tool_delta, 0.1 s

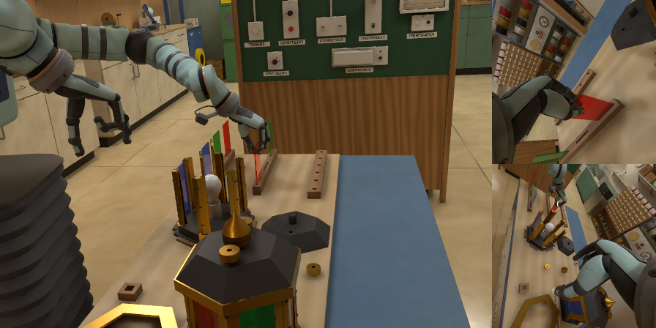R -230 202 672, 0 100 0, 82 0 57, 40, tips 13 3 104, 13 75 105, 5 37 62. L -3 372 1086, 9 98 20, -97 5 22, 0, tips 13 -33 105, 18 -45 105, 3 -44 106. Base. Camera 491, -3 35 94, 100 8 0

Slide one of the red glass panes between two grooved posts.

R500500500500500500501t500500501i500500500m500500500 L500500500t501486494i499509496m501505497
